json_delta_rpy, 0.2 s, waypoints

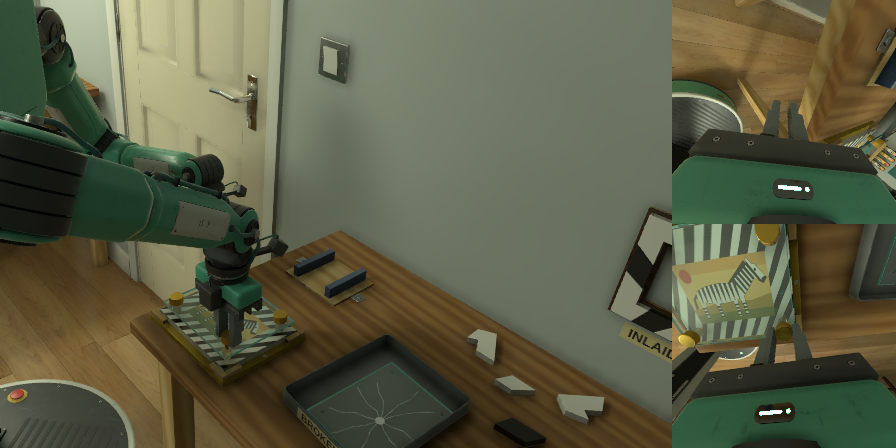R 554 -136 875, 1 1 -100, 78 -63 0, 24. L 483 215 779, 38 -33 -86, 65 -57 51, 13. Base. Camera 713 -883 1529, 0 87 -49, 99 6 10

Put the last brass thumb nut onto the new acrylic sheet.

{"right": {"position": {"x": -4.1, "y": -0.3, "z": -6.3}, "rotation": {"roll": 0.0, "pitch": -0.1, "yaw": 0.0}, "grip": 0.00}, "left": {"position": {"x": -0.2, "y": 0.5, "z": -0.1}}, "base": {"forward": 0.5, "left": 0.5, "turn_left": 0.0}}
